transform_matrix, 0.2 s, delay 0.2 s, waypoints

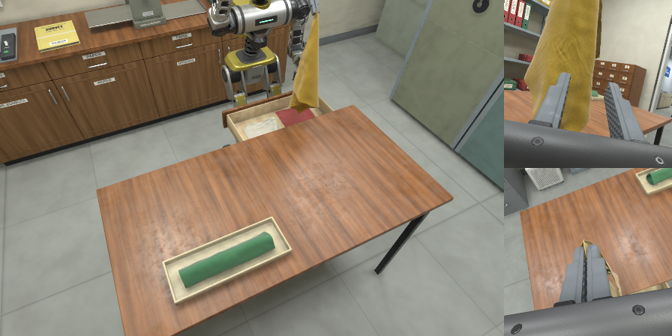R 504 -9 1346, 76 -11 -65, -15 -99 0, 2. L 389 60 966, 68 -61 40, -67 -74 0, 38. Base. Camera 1465 -711 1845, -59 28 -76, 42 91 1
right matrix: 0.639 -0.146 0.755 0.504 -0.095 -0.989 -0.112 -0.009 0.764 0.000 -0.646 1.346; gripper: 0.002
left matrix: -0.299 -0.669 0.680 0.389 0.265 -0.743 -0.615 0.060 0.917 -0.003 0.399 0.966; gripper: 0.038
base: 0.000 0.000 0.000

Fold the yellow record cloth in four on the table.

right matrix: 0.595 -0.369 0.715 0.507 -0.235 -0.930 -0.284 -0.006 0.769 0.001 -0.639 1.348; gripper: 0.000
left matrix: -0.313 -0.650 0.693 0.394 0.260 -0.760 -0.595 0.046 0.914 -0.006 0.407 0.957
base: 0.001 0.000 0.000
